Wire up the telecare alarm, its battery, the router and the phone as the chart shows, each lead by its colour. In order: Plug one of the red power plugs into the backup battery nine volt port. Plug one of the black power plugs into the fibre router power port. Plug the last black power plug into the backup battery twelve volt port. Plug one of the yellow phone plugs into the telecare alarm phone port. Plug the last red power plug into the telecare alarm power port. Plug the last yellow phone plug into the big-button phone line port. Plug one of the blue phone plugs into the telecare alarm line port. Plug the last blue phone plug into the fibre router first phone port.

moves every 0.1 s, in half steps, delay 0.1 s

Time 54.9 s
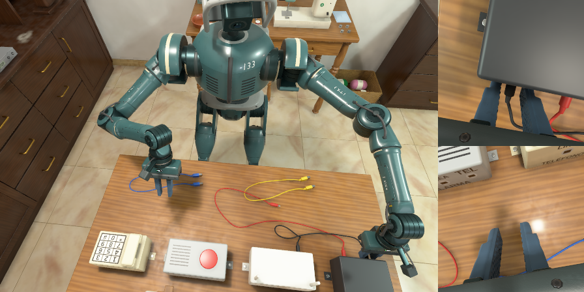C556 R452686329495591459401500510024e399666392 L615709286498599484400500510024e614638370

L496456549500514500500
L484464561497524501500e559470561
L475476572495536502500e559476569
L467486580495548502500
L464494587494554504500
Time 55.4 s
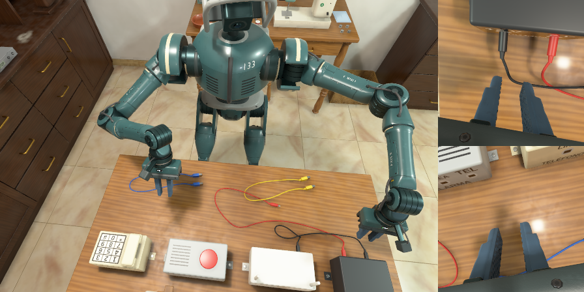C556 R452686329495591459401500510024e399667392 L611700302494598482405500532024e629632387

L461498594493560506500
L457504599493562506500
L457512599495562507500
L459518593496560509500
L462522588496556509500
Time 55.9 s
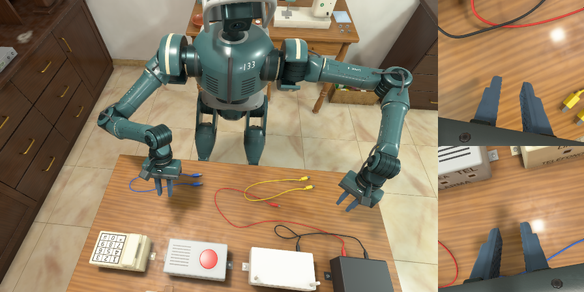C556 R452686329495591459401500510024e399666392 L600701328480596483437501577024e640637408

L465522581497550507500
L471520572498544505500
L478516556500534504500
L484510537500522504500
L491506520501512503500
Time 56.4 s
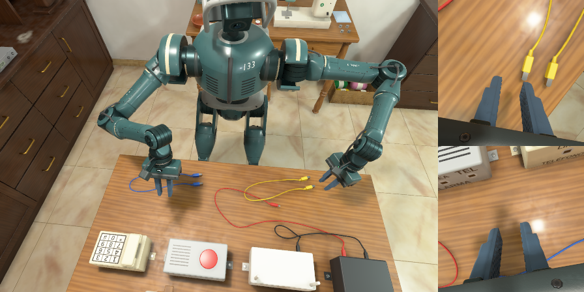C556 R452686329495591459401500510024e399666392 L593705346469595490470501595024e642639418

hold
hold
hold
L499508502
L497518503500498500500
